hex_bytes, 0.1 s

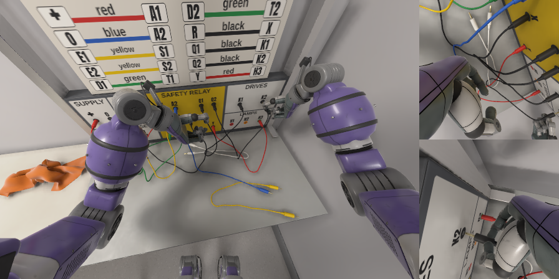R 222 377 446, -73 58 35, 65 76 10, 1, tips 19 35 106, 19 56 109, 7 45 62, -11 43 56. L -1 323 308, 95 14 28, 15 -99 2, 12, tips 18 -28 107, 17 -66 108, 6 -43 74, -10 -41 66. Base. Head 0 52. Camera 1362, 0 79 62, 100 0 0

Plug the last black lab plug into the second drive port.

8087EF7FD800800800FFF7FA7CD8277F382D8278008007F280080D7F2800800800800800800DFC800800800800800800800800800800800800800800800800800
